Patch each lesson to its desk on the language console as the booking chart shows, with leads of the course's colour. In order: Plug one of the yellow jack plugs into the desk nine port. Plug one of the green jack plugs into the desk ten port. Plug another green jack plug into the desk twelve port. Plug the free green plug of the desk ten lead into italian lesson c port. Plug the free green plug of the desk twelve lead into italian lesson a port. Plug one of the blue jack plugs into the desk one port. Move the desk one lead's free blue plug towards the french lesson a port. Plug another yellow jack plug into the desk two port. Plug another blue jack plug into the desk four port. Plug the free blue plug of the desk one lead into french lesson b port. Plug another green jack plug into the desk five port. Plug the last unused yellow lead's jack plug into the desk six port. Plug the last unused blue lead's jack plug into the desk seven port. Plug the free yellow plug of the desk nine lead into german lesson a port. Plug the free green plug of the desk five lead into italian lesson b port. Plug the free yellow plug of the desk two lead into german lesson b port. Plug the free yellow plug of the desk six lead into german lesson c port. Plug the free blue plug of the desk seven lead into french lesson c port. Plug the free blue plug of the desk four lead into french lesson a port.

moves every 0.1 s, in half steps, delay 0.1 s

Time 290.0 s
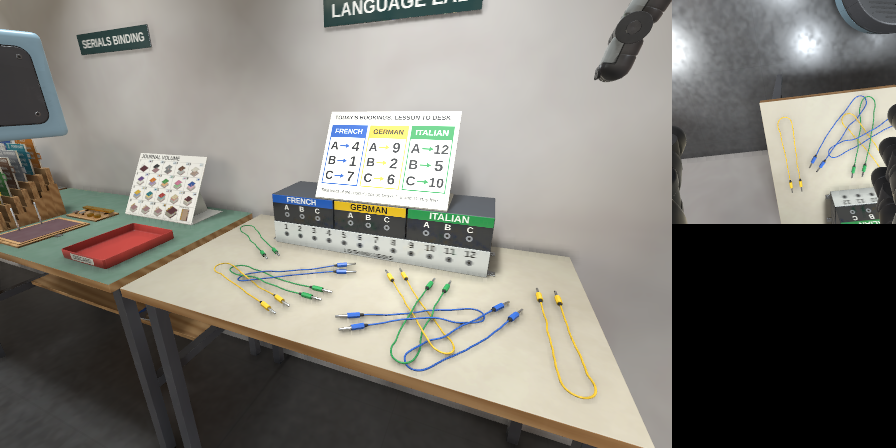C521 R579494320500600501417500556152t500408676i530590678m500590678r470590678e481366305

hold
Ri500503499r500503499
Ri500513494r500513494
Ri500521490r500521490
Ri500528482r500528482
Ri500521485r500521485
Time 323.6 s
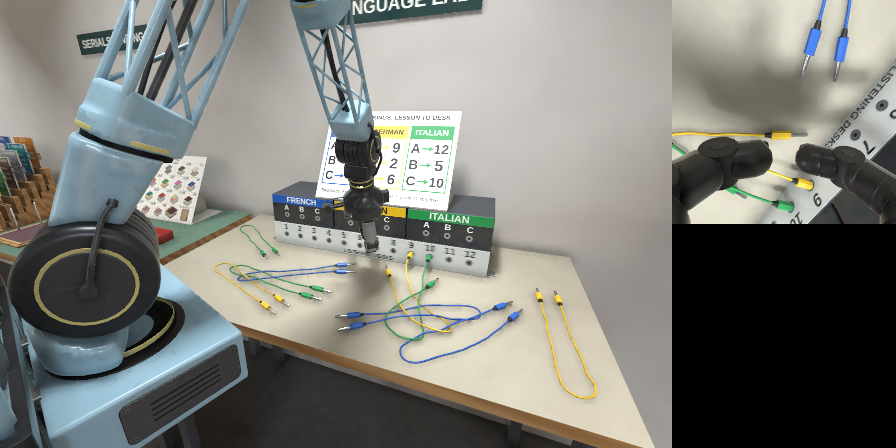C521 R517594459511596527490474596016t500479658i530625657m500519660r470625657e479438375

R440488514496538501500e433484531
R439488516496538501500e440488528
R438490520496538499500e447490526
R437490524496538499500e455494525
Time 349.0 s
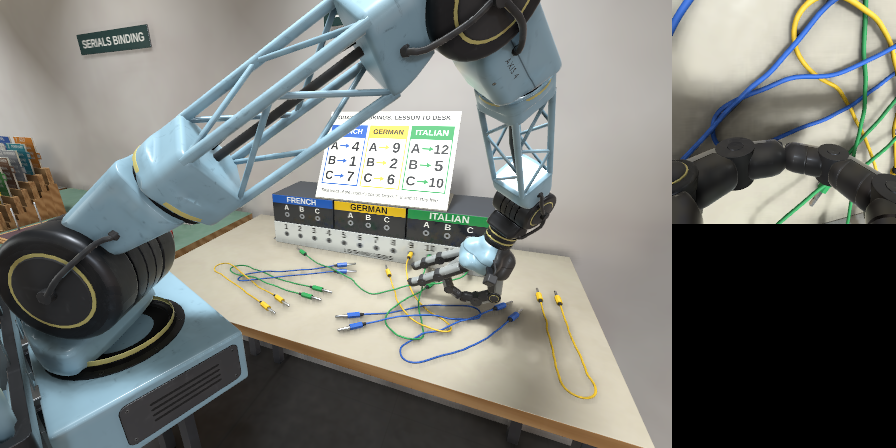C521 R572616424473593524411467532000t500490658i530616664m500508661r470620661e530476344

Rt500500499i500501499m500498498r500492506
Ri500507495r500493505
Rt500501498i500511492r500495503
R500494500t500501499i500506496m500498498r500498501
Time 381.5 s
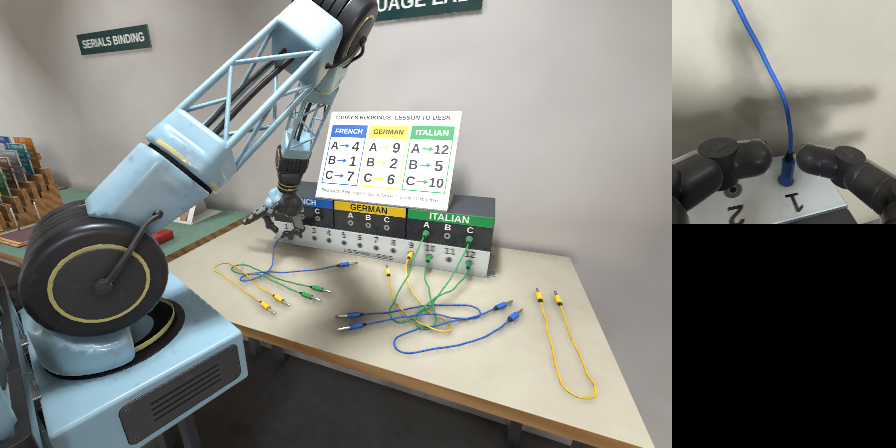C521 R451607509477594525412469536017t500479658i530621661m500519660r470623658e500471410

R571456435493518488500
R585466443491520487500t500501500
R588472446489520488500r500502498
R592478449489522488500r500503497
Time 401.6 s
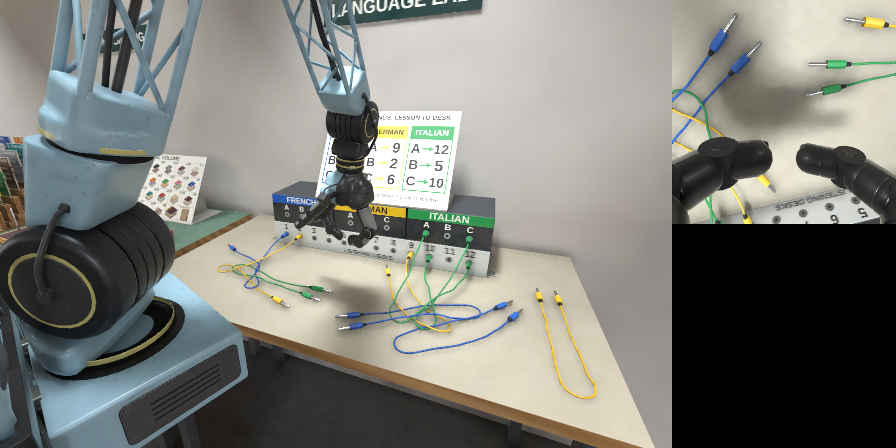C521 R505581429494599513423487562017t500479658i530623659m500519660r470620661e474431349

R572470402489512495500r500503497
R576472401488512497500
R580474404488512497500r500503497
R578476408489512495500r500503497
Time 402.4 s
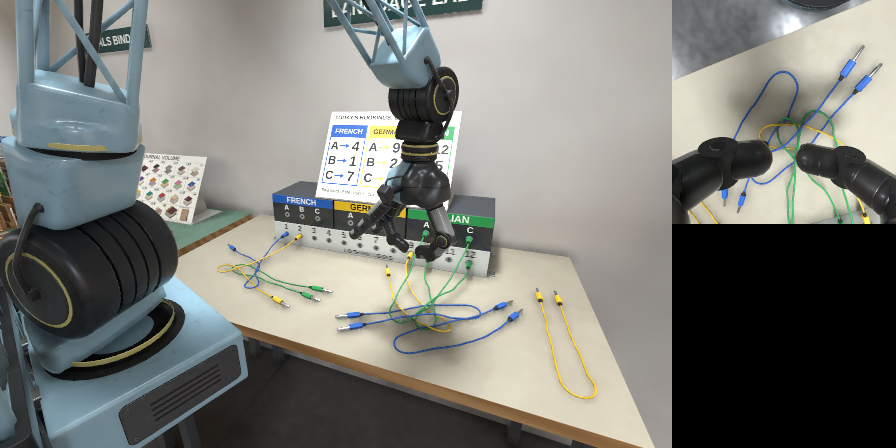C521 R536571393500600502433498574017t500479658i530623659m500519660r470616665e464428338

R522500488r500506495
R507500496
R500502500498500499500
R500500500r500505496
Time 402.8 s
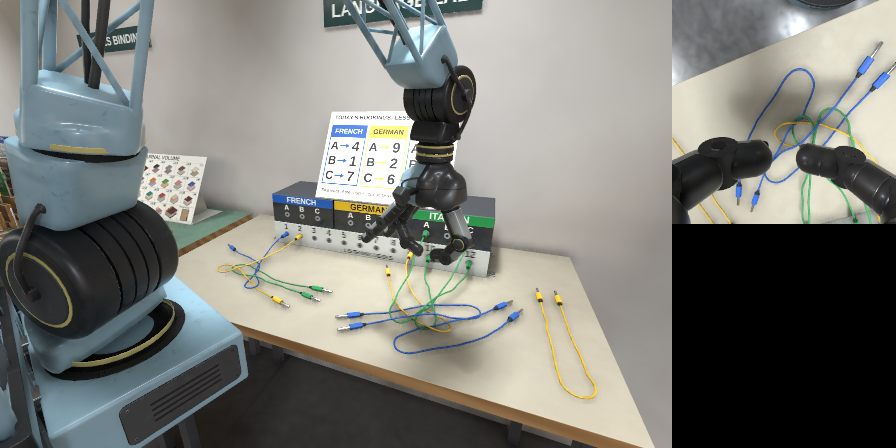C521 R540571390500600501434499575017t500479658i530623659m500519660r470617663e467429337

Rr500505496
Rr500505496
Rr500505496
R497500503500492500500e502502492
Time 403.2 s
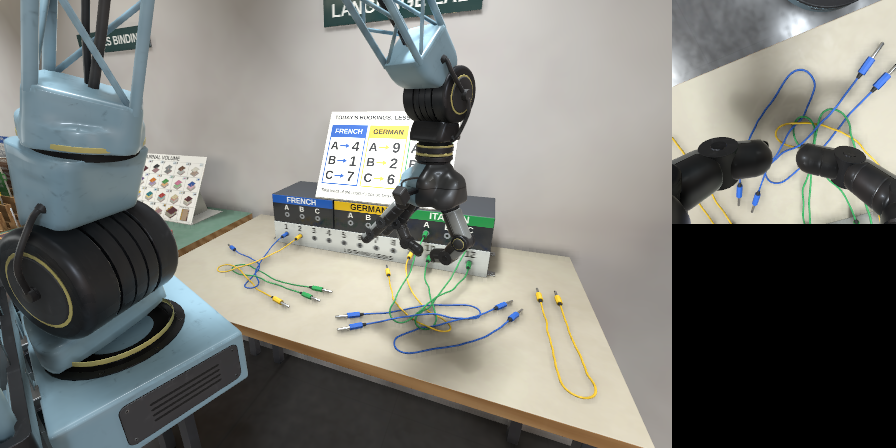C521 R540571390500600500434500575017t500479658i530623659m500519660r470622659e467429337

R494498507502478501500
R490502514502458501500r500502498
R483508524504440499500
R477516531506432502500
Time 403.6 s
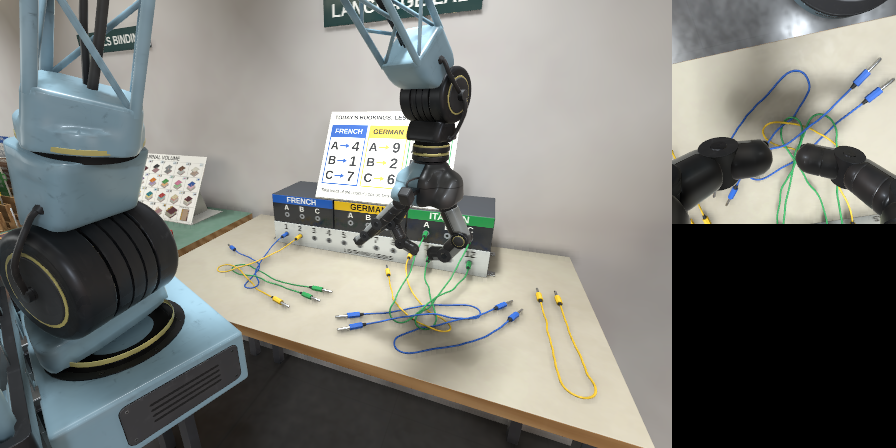C521 R538572392500600502418499558017t500479658i530623659m500519660r470623659e468429336

R474520532506430502500
R474526534503430503500
R473526536503430503500
R471528537505428504500e559528475
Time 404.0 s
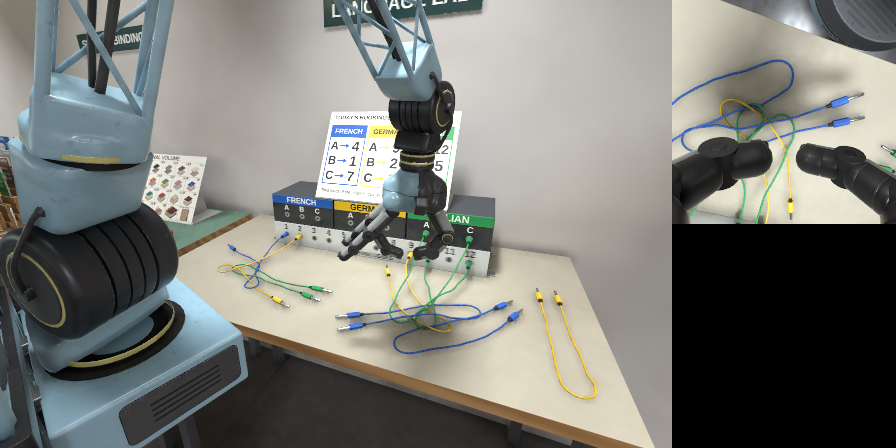C521 R533577400497600504400497509017t500479658i530623659m500519660r470623659e474432332

R471530537505428506500
R471532537503430505500
R470534539503432505500
R470536539503430505500
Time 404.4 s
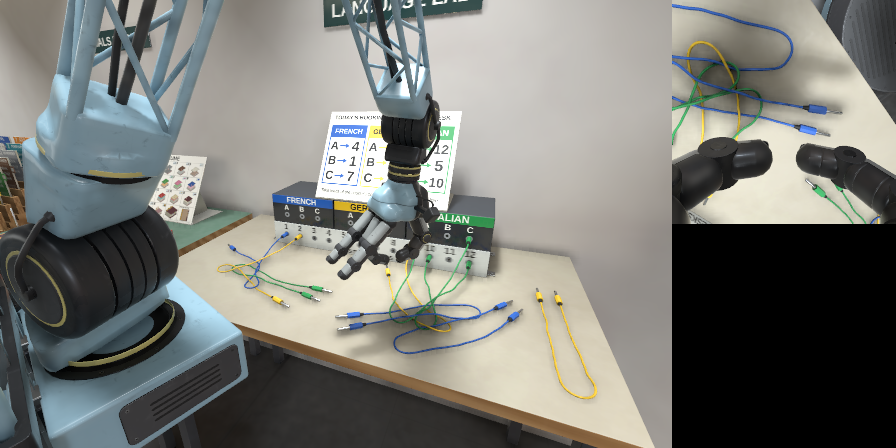C521 R526583408492600503410494456017t500479658i530623659m500519660r470623659e487438328

R471538535500430506500
R471542535498432506500
R467548534499432504500
R471552529499436504500e576564518
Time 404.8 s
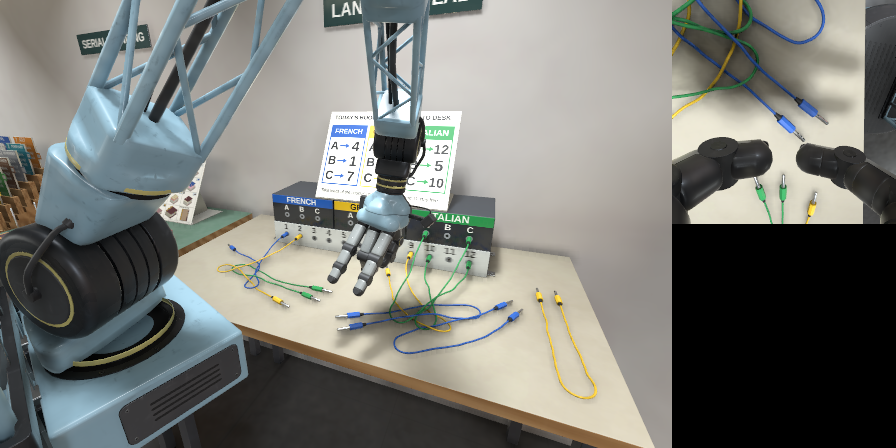C521 R520592415487599498445491417017t500479658i530623659m500519660r470623659e503449329

R476554520499446504500e579574506
R480552511499462502500e566568502
R484544506500480500500e551556498
R489528503500494500500e535540495
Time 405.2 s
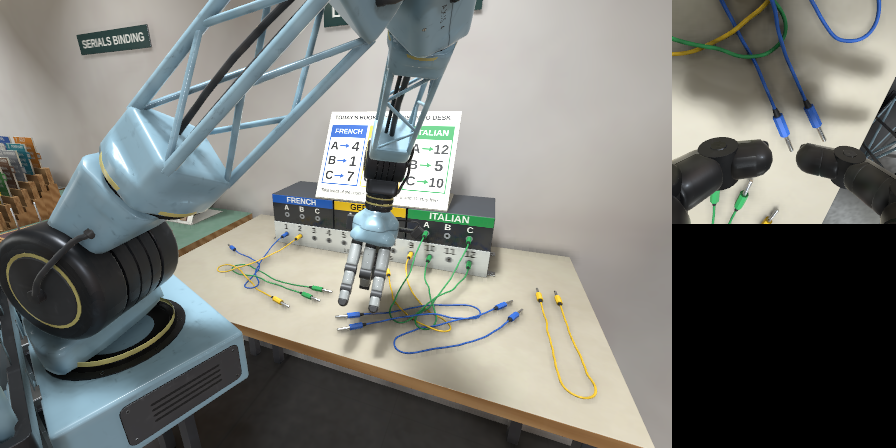C521 R515603419486599492478489403017t500479658i530623659m500519660r470623659e519463332

R496514501
hold
hold
hold
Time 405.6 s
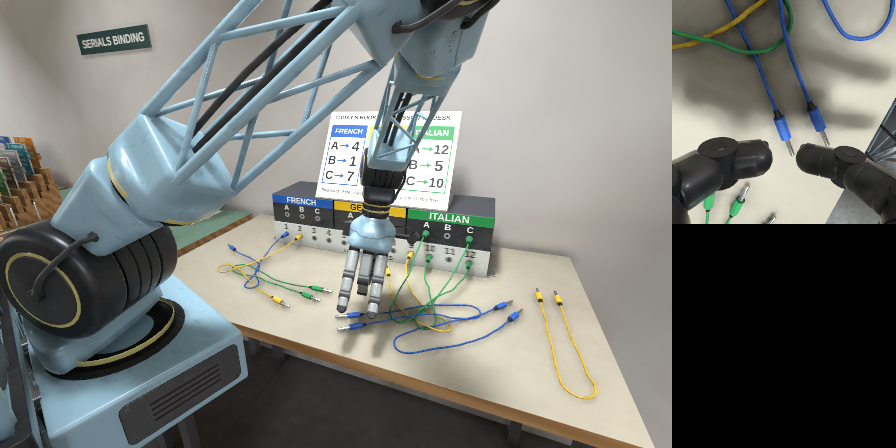C521 R513606419486599492479489403017t500479658i530623659m500519660r470623659e523468331

R508514500502500501500
R514532502
R520546504506500500500
R520550504511498497500
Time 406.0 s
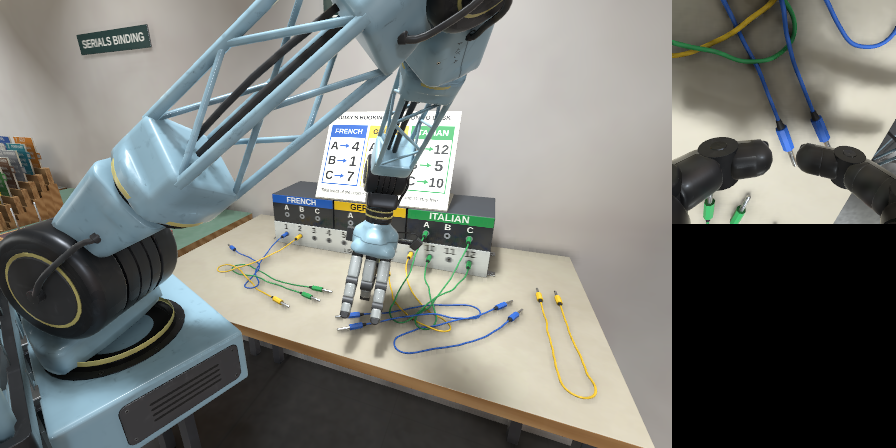C521 R516610419486599493479490403017t500479658i530623659m500519660r470623659e525471332

R515548500509500496500
R508546500507500498500
R504540501
R499530498
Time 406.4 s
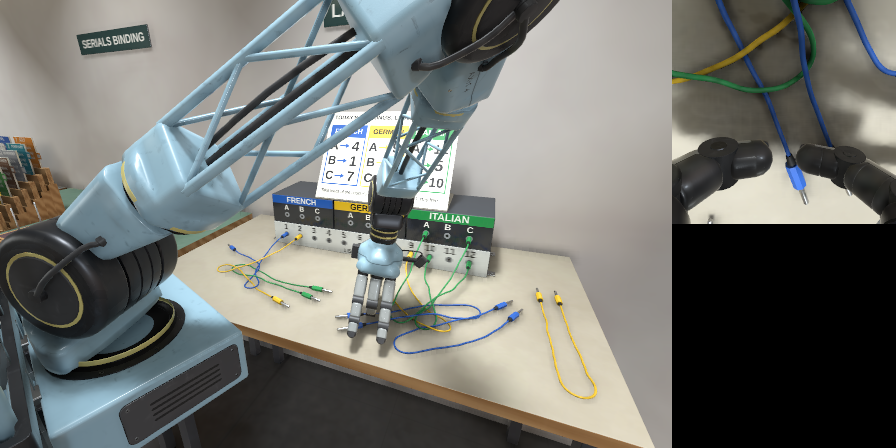C521 R518621420487599499479496402017t500479658i530623659m500519660r470623659e530476332

R486518498
R476510497
R470504496
R472500496
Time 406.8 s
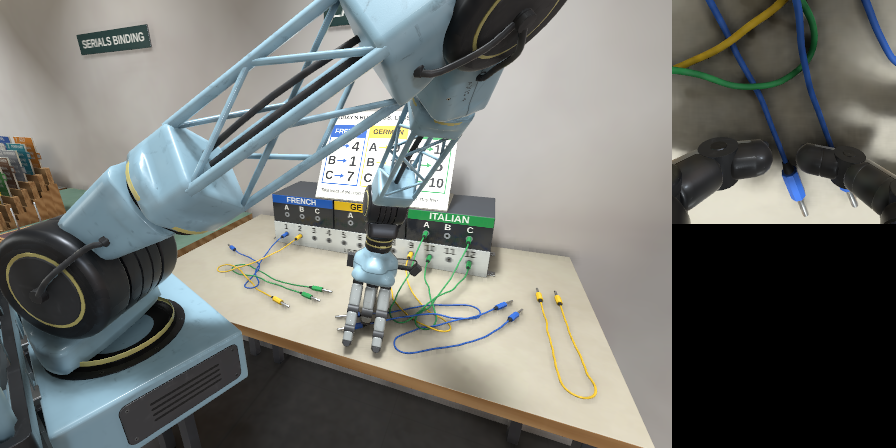C521 R515624419487599499479497402017t500479658i530623659m500519660r470623659e531478334

R482504497
R494508498
R500508500
Rm500500501
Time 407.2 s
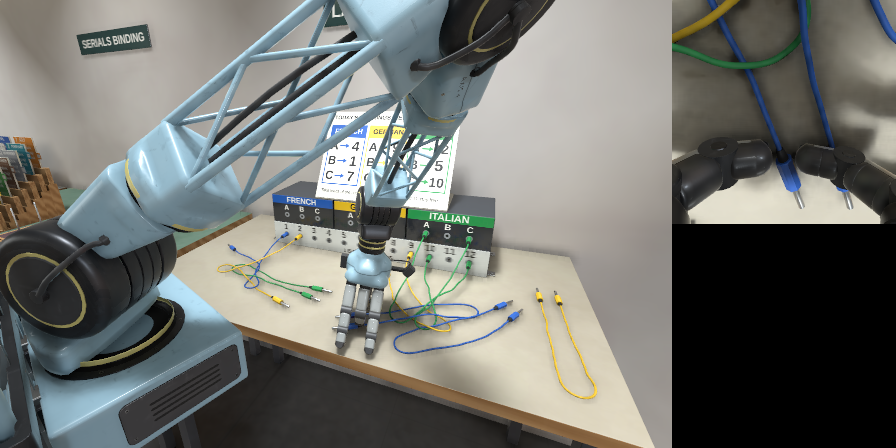C521 R512625419488599499479496402016t500479658i530623659m500518659r470623659e530477335

hold
hold
R498504501t500503500i500502498m500498501r500502498
Rt500505500m500497501
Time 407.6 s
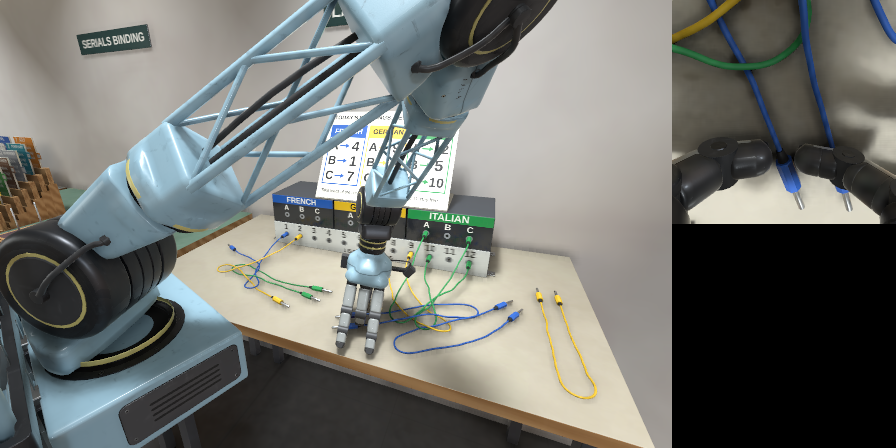C521 R512625419487599498479496402015t500479658i530623659m500518659r470623659e530477336

Rm500496501
R500502500t500504500m500497501
Rt500504500m500497501
Rm500496501
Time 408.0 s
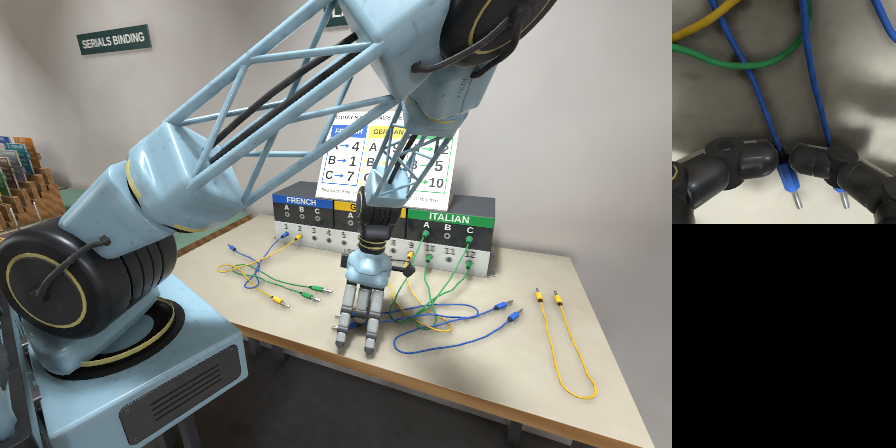C521 R512625419487599499479496402007t500484658i530622660m500514660r470622659e530477336

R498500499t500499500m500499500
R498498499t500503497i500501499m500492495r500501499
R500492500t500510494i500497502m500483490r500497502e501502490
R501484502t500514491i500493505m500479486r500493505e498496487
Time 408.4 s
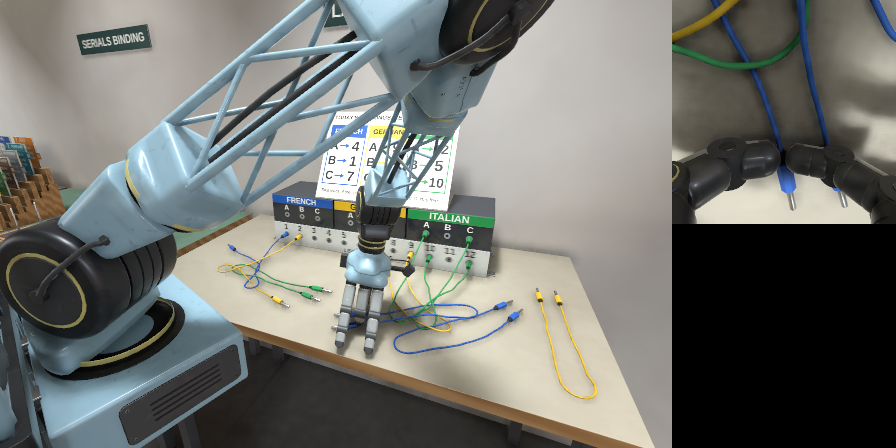C521 R512624419488599499479496402002t500485657i530621660m500510658r470621660e530477335

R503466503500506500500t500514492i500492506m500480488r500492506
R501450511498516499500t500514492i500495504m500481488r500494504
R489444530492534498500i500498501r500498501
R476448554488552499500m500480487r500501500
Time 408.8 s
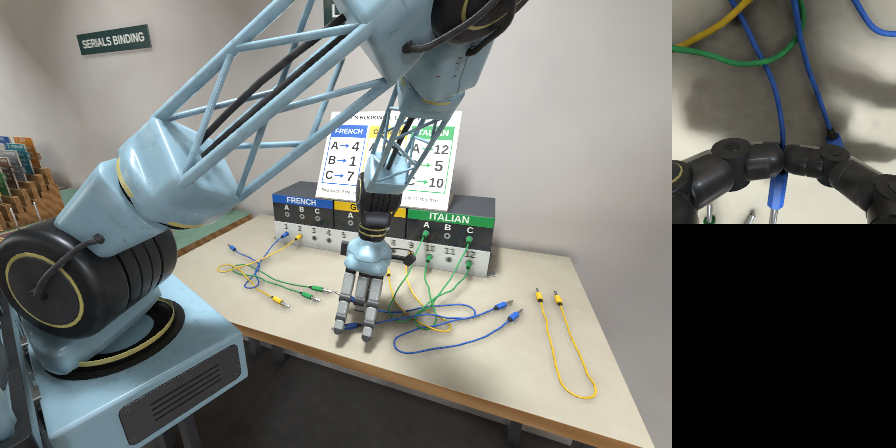C521 R512616420488599499471496404000t500488657i530609670m500508659r470607671e527473333

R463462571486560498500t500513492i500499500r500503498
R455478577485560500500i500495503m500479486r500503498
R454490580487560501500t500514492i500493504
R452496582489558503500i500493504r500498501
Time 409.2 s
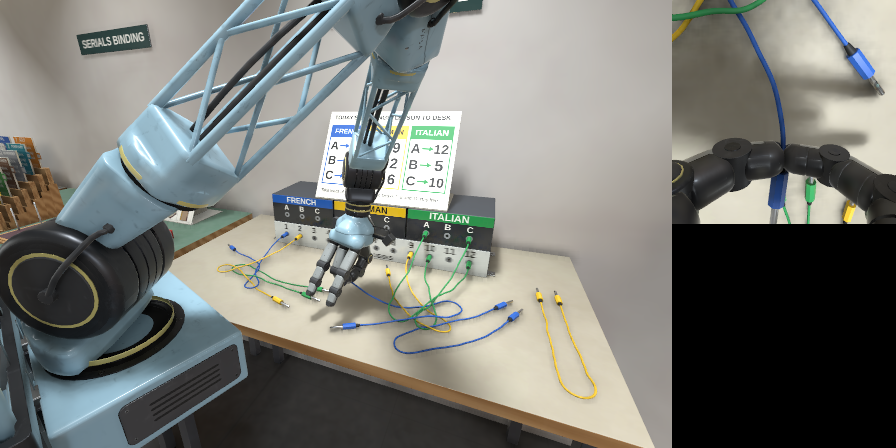C521 R504609435487599494433487427000t500489657i530607671m500508659r470608670e520464350

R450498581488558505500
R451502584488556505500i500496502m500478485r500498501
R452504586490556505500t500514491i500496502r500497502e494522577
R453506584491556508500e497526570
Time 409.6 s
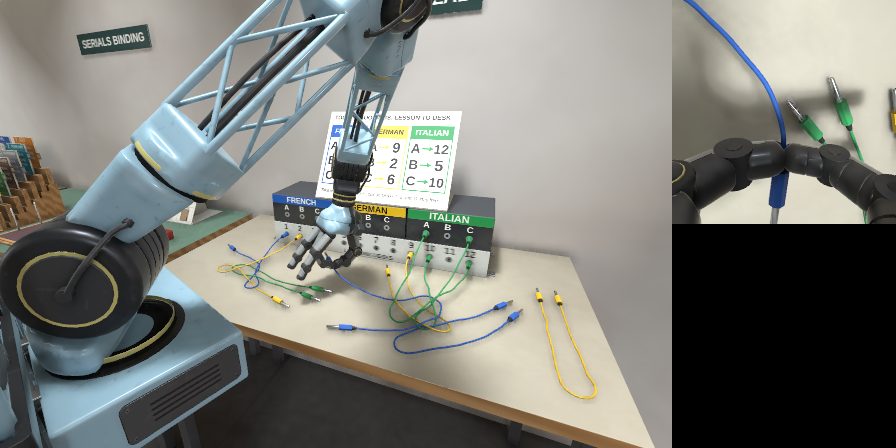C521 R493609453481598491409479463000t500489658i530600674m500509660r470606671e517465370

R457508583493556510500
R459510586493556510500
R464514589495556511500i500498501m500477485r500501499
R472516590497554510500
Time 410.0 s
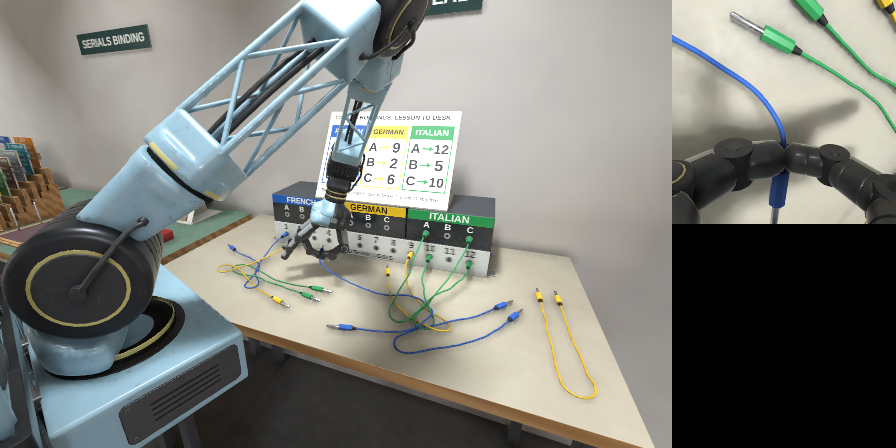C521 R484611472471596494404472505000t500489658i530598675m500509660r470604673e516471385

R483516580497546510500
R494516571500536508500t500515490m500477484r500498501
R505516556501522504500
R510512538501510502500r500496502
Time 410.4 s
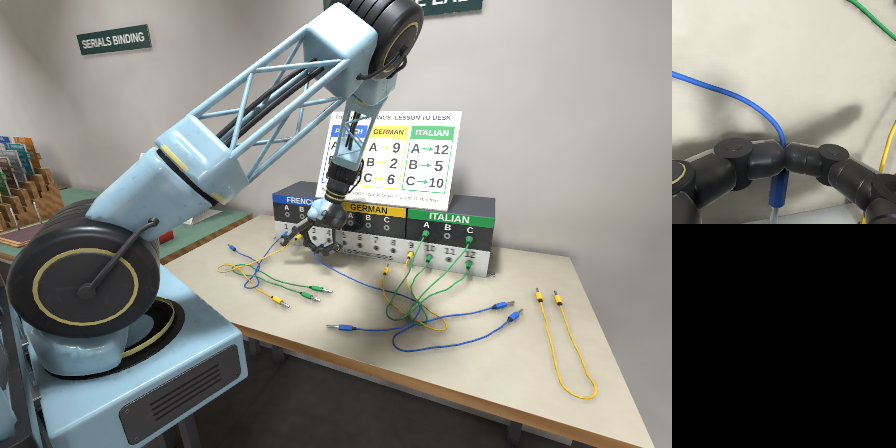C521 R481615489465594502413466536000t500489658i530597676m500508660r470604672e515477396

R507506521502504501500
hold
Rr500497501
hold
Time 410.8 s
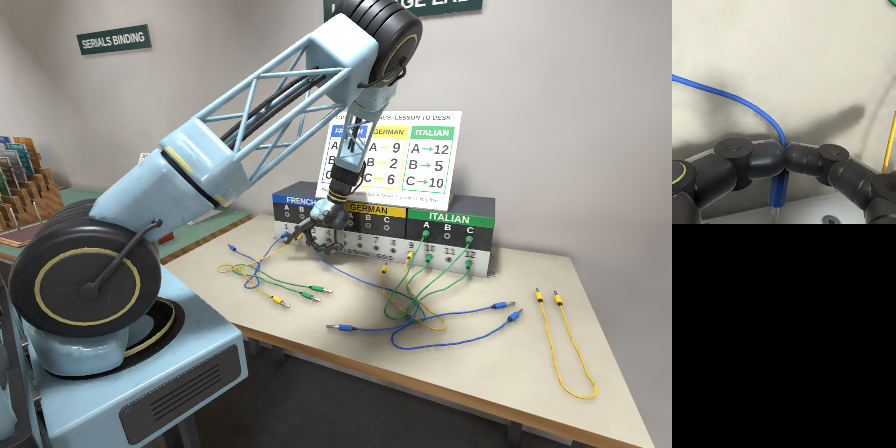C521 R482616493464593503414466538000t500489658i530597676m500508661r470600674e516480399

hold
R502500501502496499500r500496501
R501500502502492499500
R501500502504490499500
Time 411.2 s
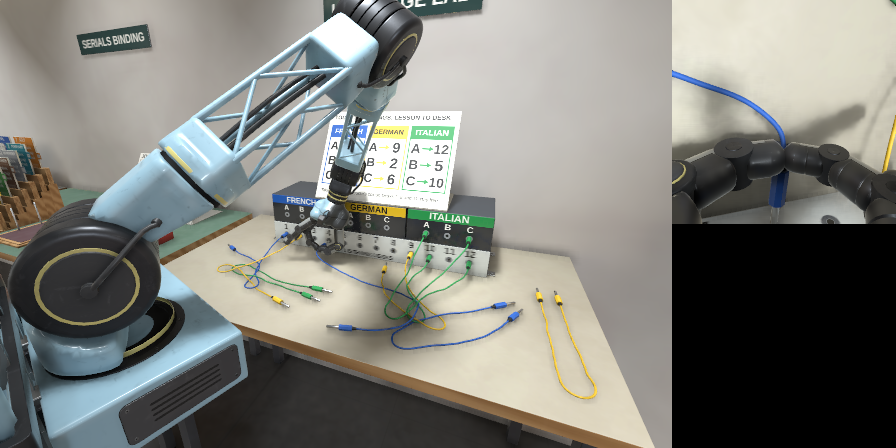C521 R482616493465594504413466536000t500489658i530597676m500508661r470596676e516480399

R503502505504492501500
R505506512502496501500
R507510521502498499500
R506502516512504495500
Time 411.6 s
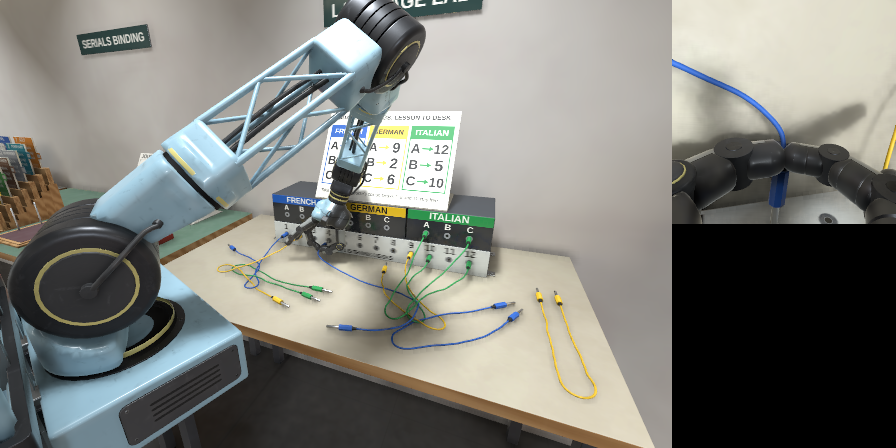C521 R483617495464593504412465531000t500489658i530597676m500508661r470594676e517482399

R505494506521508492500
R505490497527510491500t500512492i500500499m500481487r500502500
R502494501526510491500t500510494i500502498m500484490r500504498
R503496503516506494500t500508495i500505497m500488493r500507497
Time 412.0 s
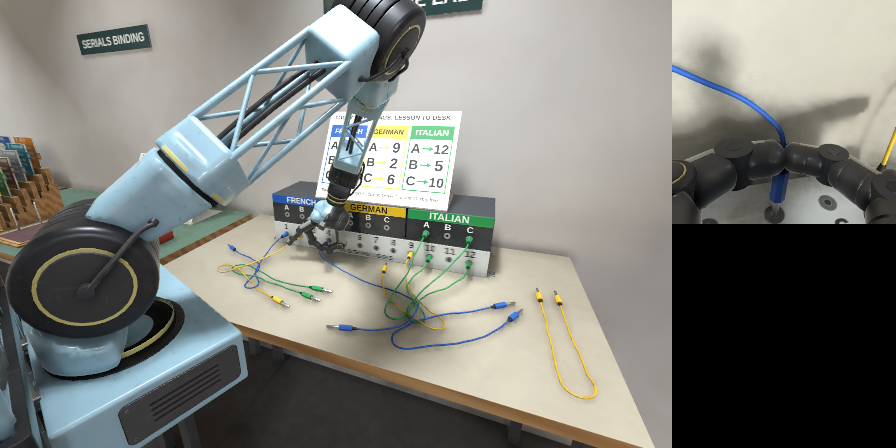C521 R484616496470593519411465531000t500489658i530596676m500508660r470596676e516478396

R503496505507502498500t500505497i500509495m500492495r500509495
R503500505t500504498i500511494m500494497r500511494
Ri500512493r500511493
Ri500510494r500510494
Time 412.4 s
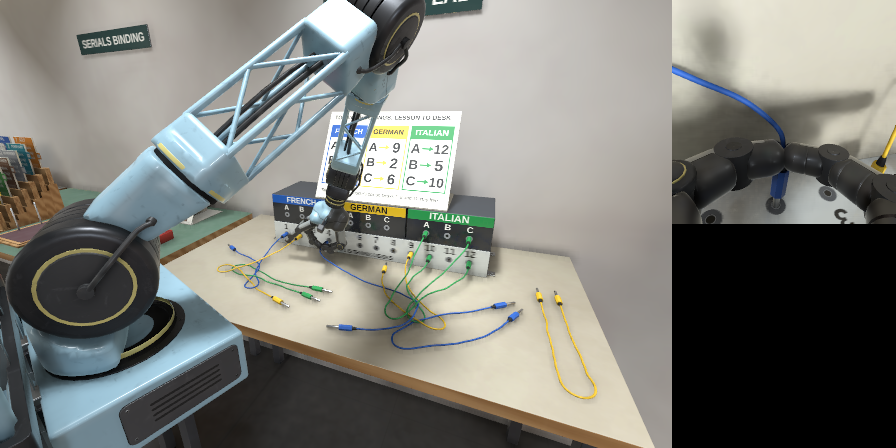C521 R484616497472593524411466531000t500489659i530606670m500508661r470605671e515475394

hold
R503498505i500505497r500505497
R509496519
R514496531
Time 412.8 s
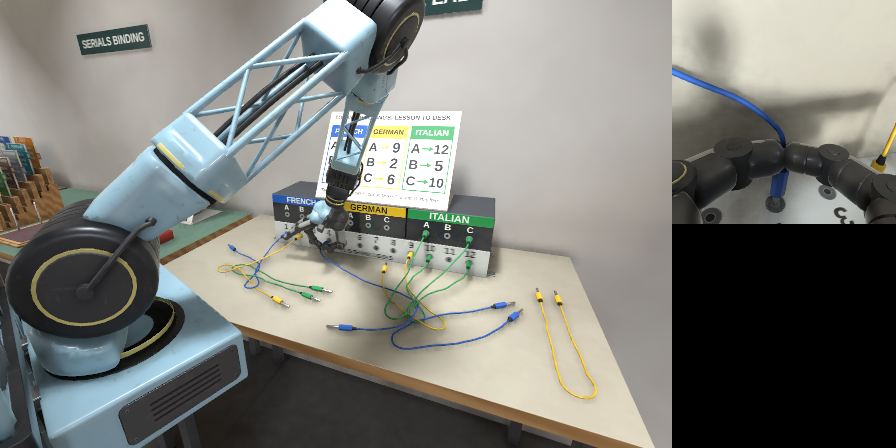C521 R485616498473593525411466531000t500489659i530615665m500508661r470614665e515475394

R515498535
R515496535
R512498524t500506496i500499500m500491495
Rt500507495i500499501r500499501
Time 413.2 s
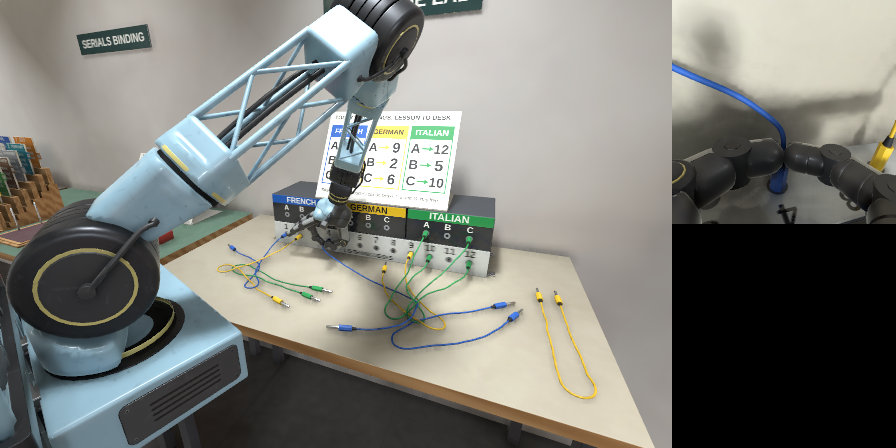C521 R487616503472593524411466531000t500488660i530616664m500510661r470615665e516478397

Ri500498501m500489494r500498501
Rt500508494i500497502r500497502
R505498510i500498501m500488493
R501498502t500509494i500497502m500487493r500498502
R499496496
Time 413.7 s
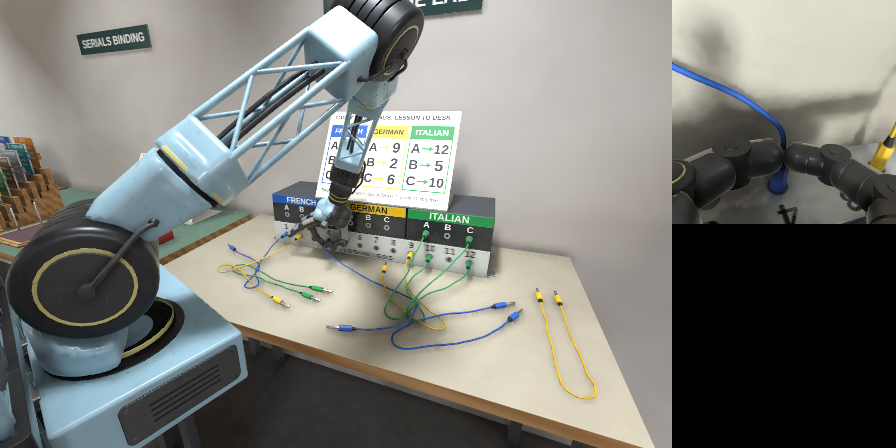C521 R487616503472593524411466531000t500488660i530613666m500510661r470612666e516478397

R500498494t500510493i500497502m500486491r500497502
R499498496i500497502m500485491
hold
Rt500511492i500497502m500484490r500497501
hold
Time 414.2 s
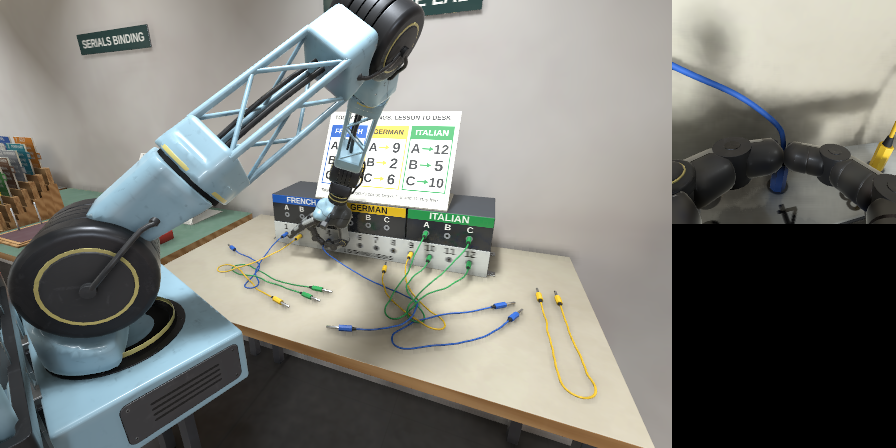C521 R487616502473593525411466531000t500487660i530608669m500509662r470608669e516478396

Rt500507494i500502498m500490493r500503498
R501498498t500498496i500511492m500500496r500511493
R499498496t500493498i500515489m500508498r500513491
R497494489t500492498m500510499r500512491
R491478474500496500500t500492500i500508493m500510501r500509493
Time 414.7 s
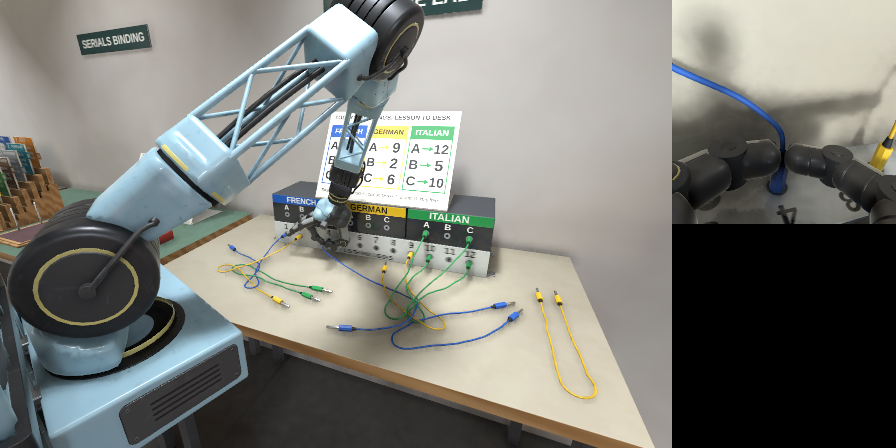C521 R486615502472593524411466531005t500484658i530619662m500512659r470617663e516478396

R481464465499492498500t500496500m500505501r500506495
R456448466498478493500m500501500
R426444477496466491500
R404452493497460489500i500501500
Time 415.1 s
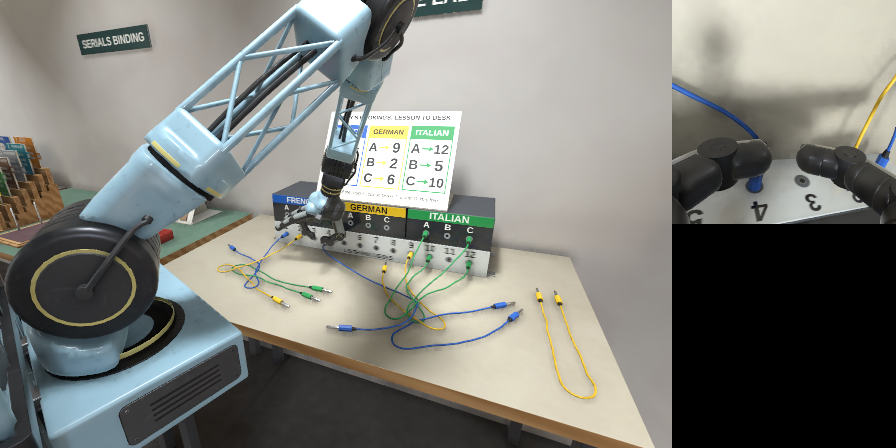C521 R480607495473594521407469521017t500479658i530624657m500519660r470624657e512471392

R393462509498460487500
R388470520498460487500
R388476526497460489500
R390480529499462489500
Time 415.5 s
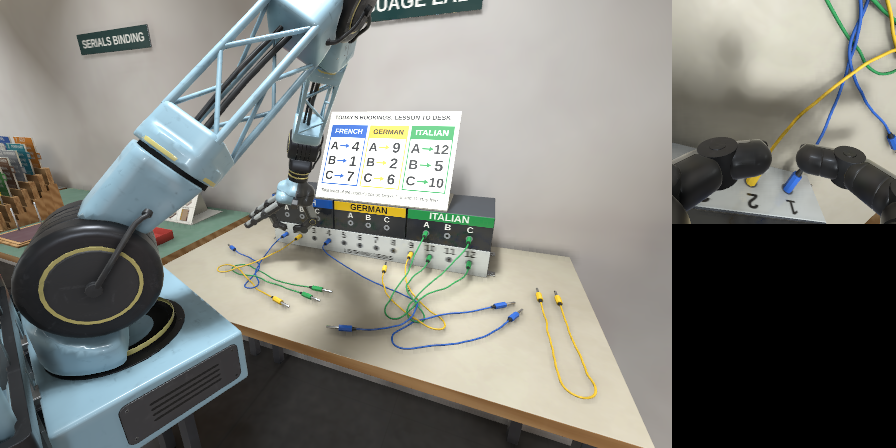C521 R457599497477597512403478492017t500479658i530625656m500519660r470625657e501463398

R389484531501462488500e448500558
R387486530503462488500e448504558
R389492532503462488500
R390500535503462488500
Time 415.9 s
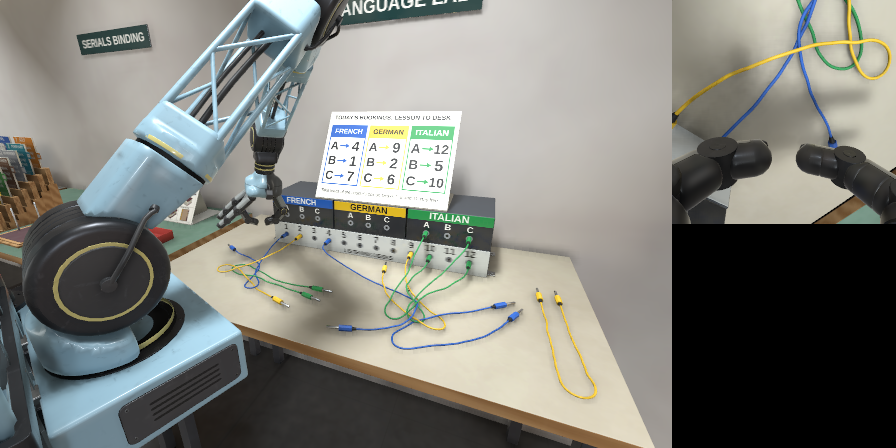C521 R434596503483598507407487465017t500479658i530625657m500519660r470625657e490463410

R394510536505460489500
R412526531507464491500
R435536525506472493500
R460540518504484495500
